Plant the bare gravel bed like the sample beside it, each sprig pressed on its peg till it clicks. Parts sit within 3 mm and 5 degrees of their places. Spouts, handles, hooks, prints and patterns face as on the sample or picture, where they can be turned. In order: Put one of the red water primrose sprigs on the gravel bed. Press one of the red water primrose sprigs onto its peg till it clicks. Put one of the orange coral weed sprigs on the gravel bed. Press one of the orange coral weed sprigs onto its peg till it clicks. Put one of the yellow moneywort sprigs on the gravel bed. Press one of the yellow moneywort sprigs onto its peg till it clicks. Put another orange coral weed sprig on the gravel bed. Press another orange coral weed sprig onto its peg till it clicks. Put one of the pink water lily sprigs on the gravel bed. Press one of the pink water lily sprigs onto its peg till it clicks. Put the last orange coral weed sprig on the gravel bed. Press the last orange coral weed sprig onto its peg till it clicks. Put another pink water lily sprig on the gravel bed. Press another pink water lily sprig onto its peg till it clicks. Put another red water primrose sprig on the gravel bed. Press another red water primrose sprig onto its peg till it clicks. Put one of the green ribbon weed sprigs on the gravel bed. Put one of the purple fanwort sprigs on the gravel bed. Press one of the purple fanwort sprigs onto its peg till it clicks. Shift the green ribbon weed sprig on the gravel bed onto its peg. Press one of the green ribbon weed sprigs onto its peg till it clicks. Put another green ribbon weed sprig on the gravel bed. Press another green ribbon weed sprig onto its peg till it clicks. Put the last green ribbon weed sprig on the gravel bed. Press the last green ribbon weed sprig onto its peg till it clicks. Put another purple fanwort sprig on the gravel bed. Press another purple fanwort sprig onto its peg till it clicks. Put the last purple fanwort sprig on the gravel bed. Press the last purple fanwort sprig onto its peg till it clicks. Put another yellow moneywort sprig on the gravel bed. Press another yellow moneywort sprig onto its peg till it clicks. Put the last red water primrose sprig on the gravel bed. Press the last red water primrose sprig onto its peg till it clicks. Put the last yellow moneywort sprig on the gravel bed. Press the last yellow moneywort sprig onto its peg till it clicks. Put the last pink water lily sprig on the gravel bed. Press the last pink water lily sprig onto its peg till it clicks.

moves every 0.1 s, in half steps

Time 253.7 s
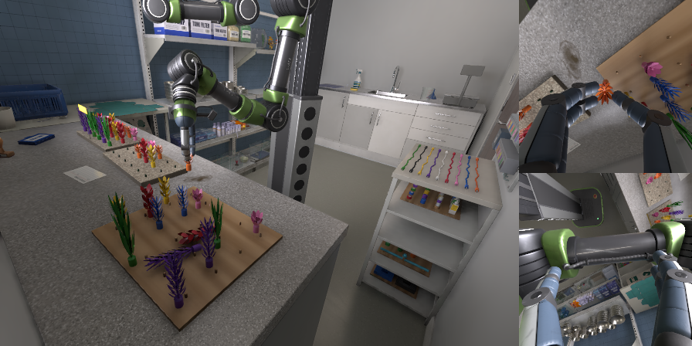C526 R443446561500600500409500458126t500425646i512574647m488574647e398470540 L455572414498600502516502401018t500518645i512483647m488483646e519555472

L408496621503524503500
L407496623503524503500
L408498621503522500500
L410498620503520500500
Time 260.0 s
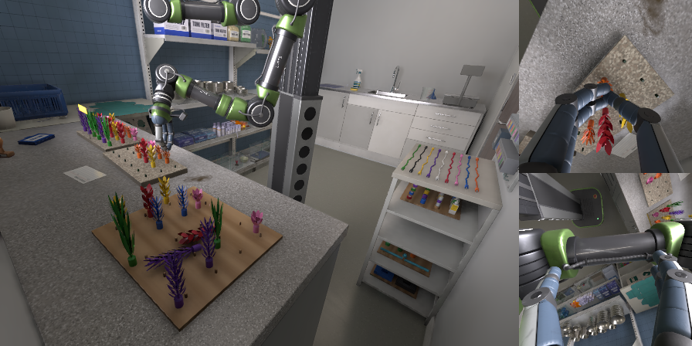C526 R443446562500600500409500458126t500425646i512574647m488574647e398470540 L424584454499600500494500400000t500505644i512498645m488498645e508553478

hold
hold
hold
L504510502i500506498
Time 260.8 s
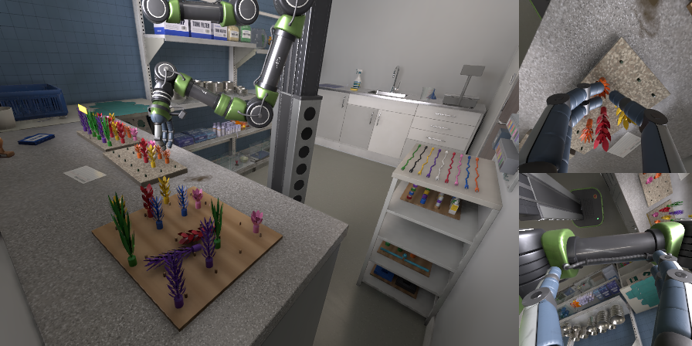C526 R442446561500600500409500458126t500425646i512574647m488574647e398470540 L425582452500600500495500400014t500517645i512486646m488486646e508554478

L556474426500482500500m500486501
L571486403500474500500
L578492390500466500500
L580494383500460500500m500499500
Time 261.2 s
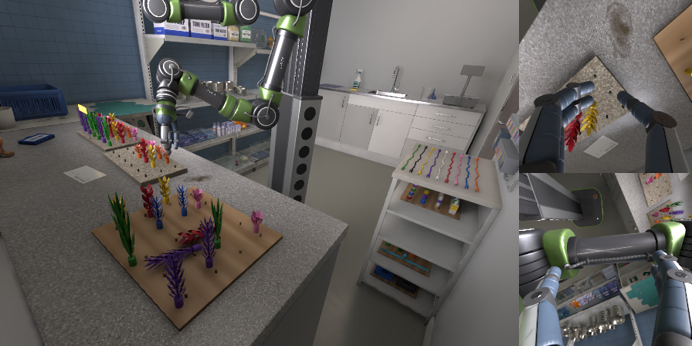C526 R443446561500600500409500458126t500425646i512574647m488574647e398470540 L435579437500600501509501400033t500526646i512476647m488476647e512554475

L582496382499456498500i500499500
L583496380499454498500
L584494382499452498500
L584494382497452500500
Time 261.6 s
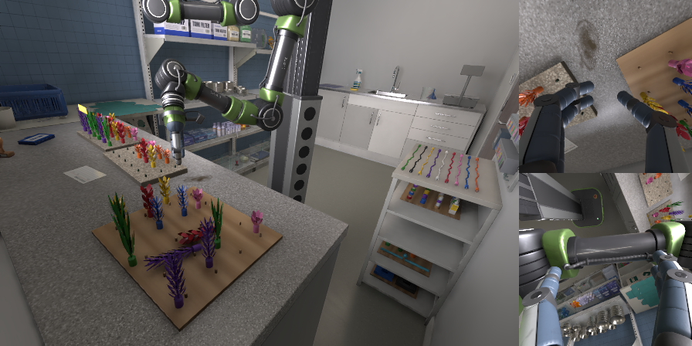C526 R443446561500600500409500458126t500425646i512574647m488574647e398470540 L448579418500600501534501406033t500526646i512475647m488475647e514554472

L583494380497454500500
L583496383499458498500
L578496387499462498500
L571496398500470500500
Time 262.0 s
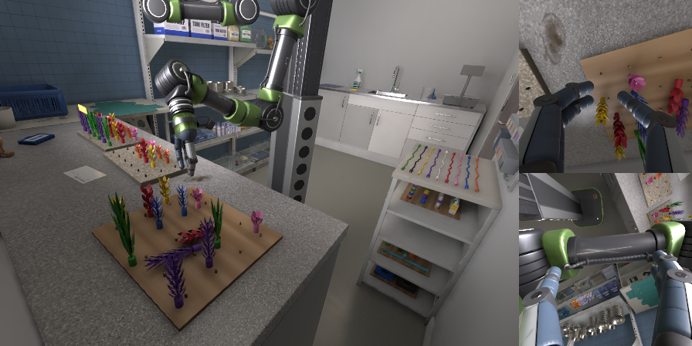C526 R443446561500600500409500458126t500425646i512574647m488574647e398470540 L461578400500600501554501416033t500526646i512475647m488475647e514554467

L564498411500476500500
L548510435497484500500
L531522459497490500500
L516528482
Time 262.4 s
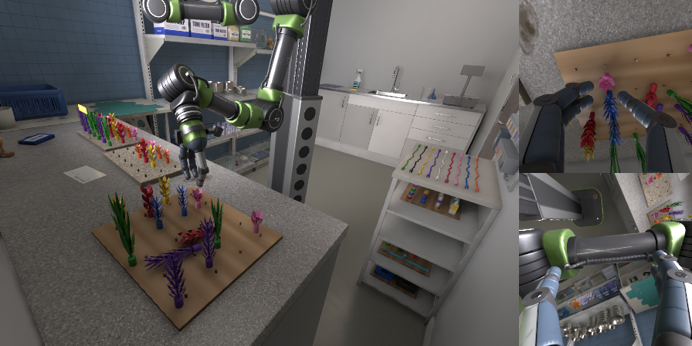C526 R443446561500600500409500458126t500425646i512574647m488574647e398470540 L468580390500600500562500421033t500526646i512475647m488475647e513553462

L508526494
hold
L503510500
L501504502
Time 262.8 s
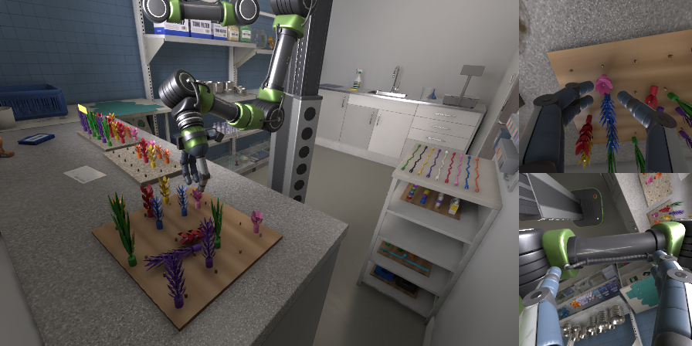C526 R443446561500600500409500458126t500425646i512574647m488574647e398470540 L468583389500600500562500421033t500526646i512475647m488475647e514553463

hold
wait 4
L500498503
hold
hold
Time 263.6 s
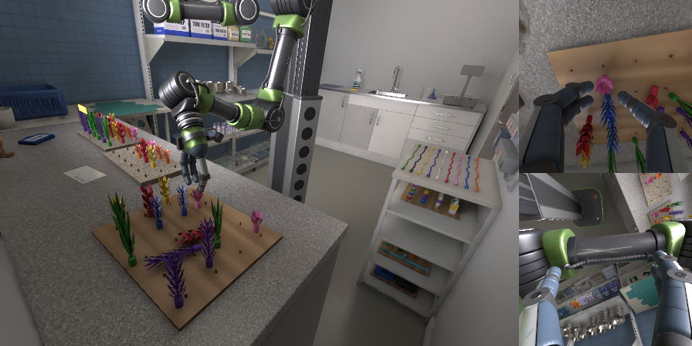C526 R443446561500600500409500458126t500425646i512574647m488574647e398470540 L468583389500600500562500421033t500526646i512475647m488475647e514553463

hold
L503508503
L503518503
L502530506
L503532503t500495500i500504500m500505500
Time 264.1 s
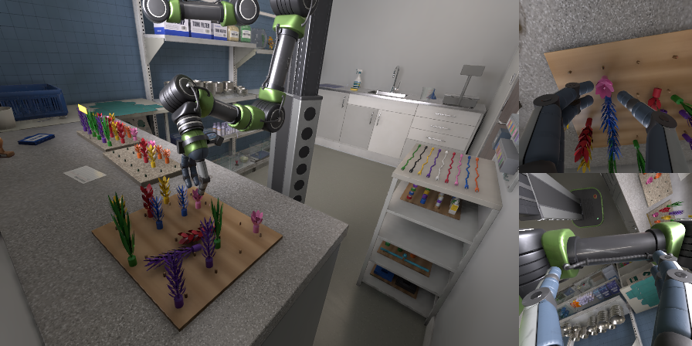C526 R443446561500600500409500458126t500425646i512574647m488574647e398470540 L468586389500600500562500421033t500526646i512475647m488476647e515553463

L503528503t500494500i500505500
L501522502t500494500i500505500m500505500
Lt500494500i500505500m500505500
L501506502i500505500m500505500
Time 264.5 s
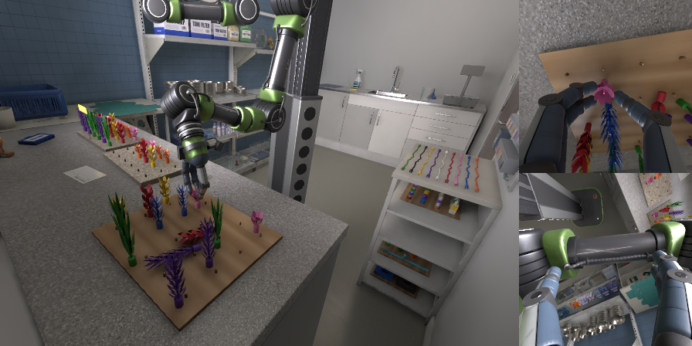C526 R443446561500600500409500458126t500425646i512574647m488574647e398470540 L468590389500600500562500421021t500519646i512480647m488481647e515554464

Lt500497499i500502499m500502499
Lt500494497i500503498m500504498
Lm500504498
Lt500493498i500505499m500505499
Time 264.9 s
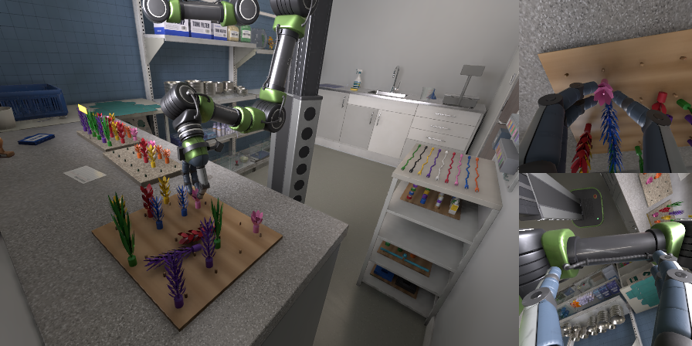C526 R443446561500600500409500458126t500425646i512574647m488574647e398470540 L468590389500600500562500421019t500517645i512481646m488482646e516554464

Lt500495499
Lm500505499
L501496502t500496499
L501486502t500497499i500503499m500503499
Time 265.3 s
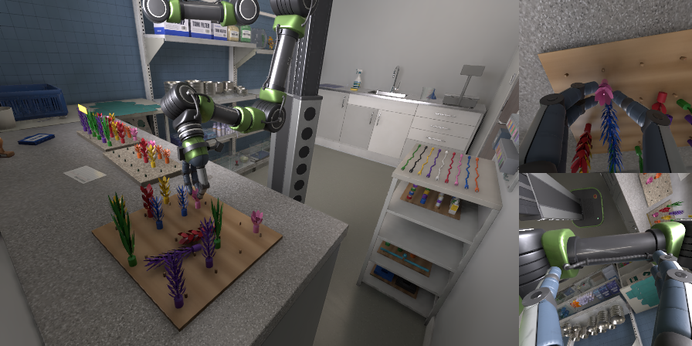C526 R443446561500600500409500458126t500425646i512574647m488574647e398470540 L468590389500600500562500421018t500517645i512482646m488482647e516554464

L499472506
L491456518500504500500
L482446535500510500500
L466450559500520500500
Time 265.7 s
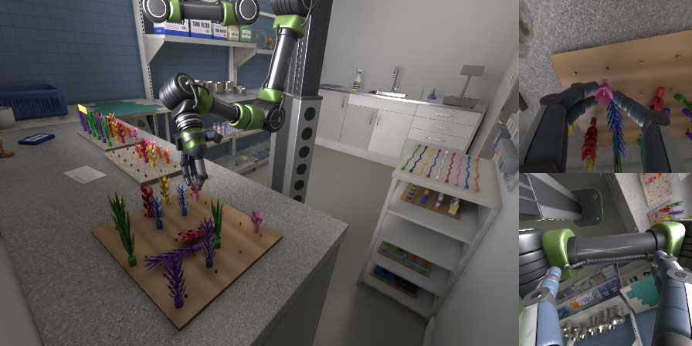C526 R443446561500600500409500458126t500425646i512574647m488574647e398470540 L466584392500600500560500420018t500517645i512482646m488483646e515554464

L455458581501530502500
L447468593501538502500
L445474597501544502500
L445478594501546502500
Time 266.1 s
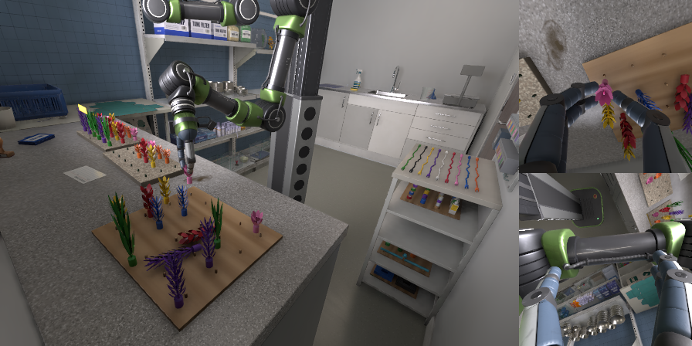C526 R443446561500600500409500458126t500425646i512574647m488574647e398470540 L458578406499600500542500409018t500517645i512482646m488483646e516554469

L450482590501548502500
L450482587501548502500
L451484586501548502500
L450484587501548502500
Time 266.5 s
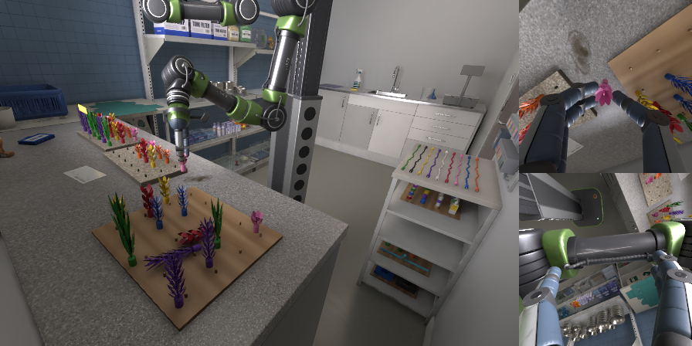C526 R443446561500600500409500458126t500425646i512574647m488574647e398470540 L449576420499600500517501402018t500517645i512482646m488483646e517555473

L450482587501548502500
L447482590501546502500
L445482594503544503500
L445482594503540503500
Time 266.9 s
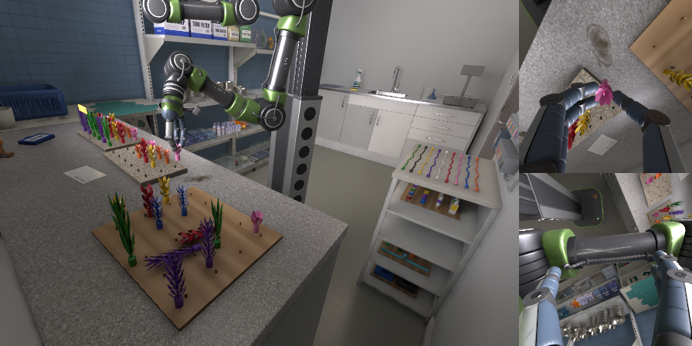C526 R443446561500600500409500458126t500425646i512574647m488574647e398470540 L441573434499600501492501400018t500517645i512482646m488483646e517555475

L450486587501534502500
L462502567501524502500
L476520543
L488530523501508502500
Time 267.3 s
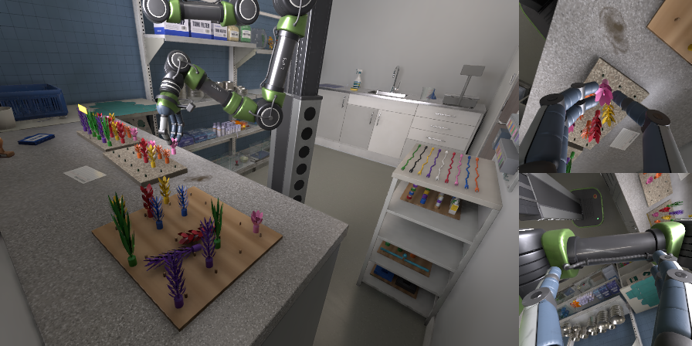C526 R443446561500600500409500458126t500425646i512574647m488574647e398470540 L434574444499600502479501402018t500517645i512482646m488483646e515555476

L498528510
L501520504
L501512502
L501506502
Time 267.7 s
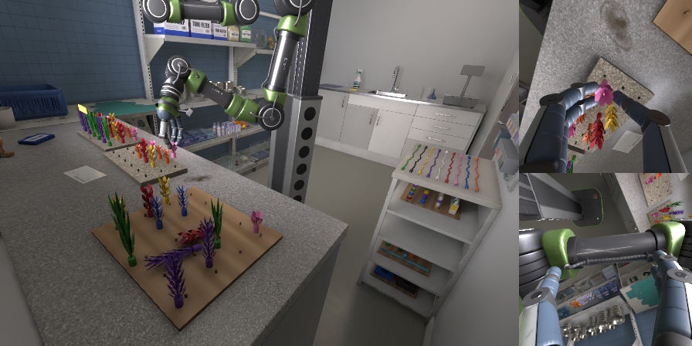C526 R443446561500600500409500458126t500425646i512574647m488574647e398470540 L434577445498600502478501402018t500518645i512482646m488482646e517555477

hold
L503502500
hold
hold
hold
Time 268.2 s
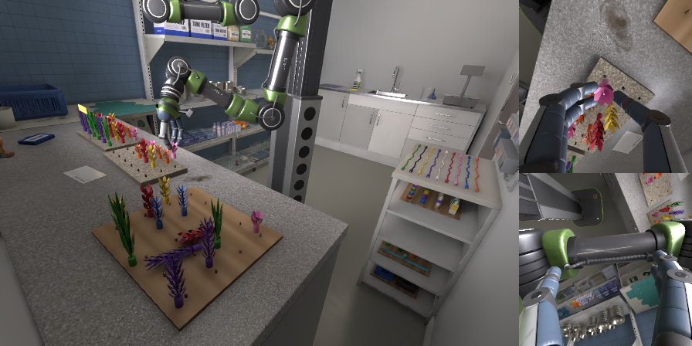C526 R443446561500600500409500458126t500425646i512574647m488574647e398470540 L434578445498600502478501402020t500518645i512481646m488482647e517555477

hold
hold
Lt500495499i500504499m500505499
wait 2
L503518503t500494498
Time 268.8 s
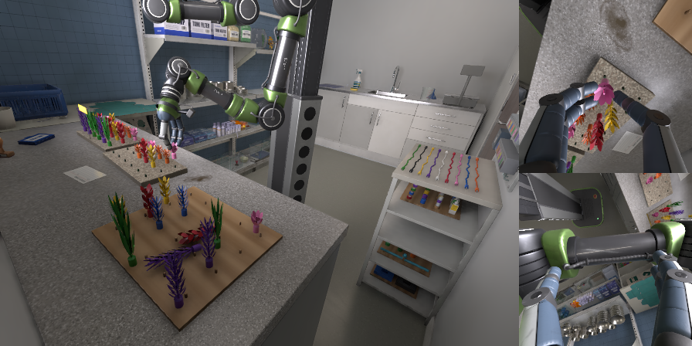C526 R443446561500600500409500458126t500425646i512574647m488574647e398470540 L434578445498600502478501402020t500519646i512481646m488482647e517555477

L503536503
L503544503
L503540503i500505499m500505498
L501530502
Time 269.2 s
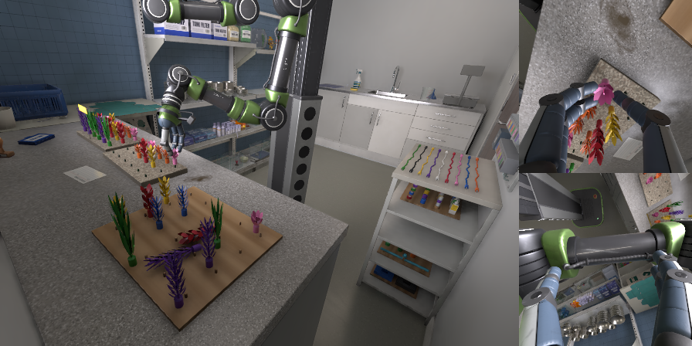C526 R443446561500600500409500458126t500425646i512574647m488574647e398470540 L434584445498600502478501402020t500518646i512481647m488482647e519555477

L501520502
L501512502t500494498
hold
L503502500i500506498
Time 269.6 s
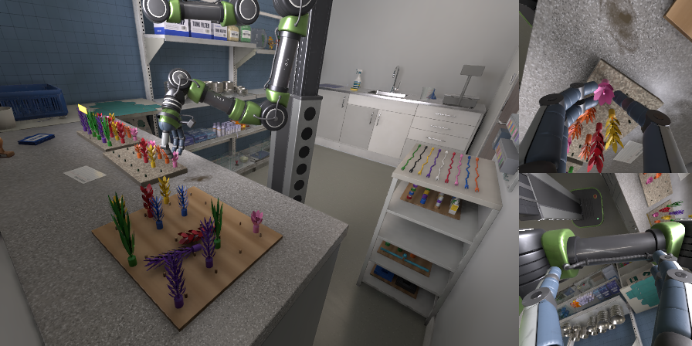C526 R443446561500600500409500458126t500425646i512574647m488574647e398470540 L434586445498600502478501402020t500518646i512481647m488482646e520556478

hold
hold
Lt500497499i500503499m500503499
L502500499t500499500i500499500m500501500
Lt500501500i500498500m500499500
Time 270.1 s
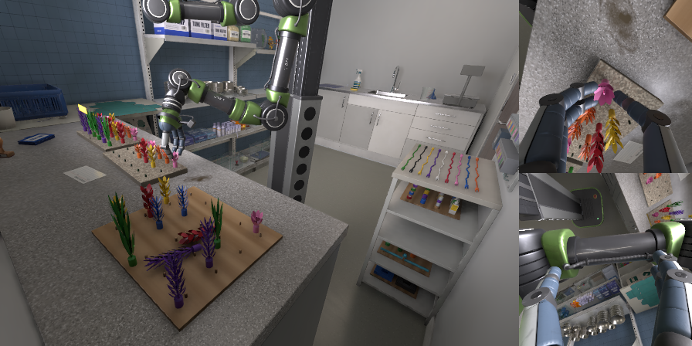C526 R443446561500600500409500458126t500425646i512574647m488574647e398470540 L434587445498600502478501402021t500519646i512481647m488482647e520556478

Lt500503500i500497500m500497500
L503490500t500504500i500496500m500496500
L503480500t500504500i500496500m500496500
L503472500t500504500i500498500
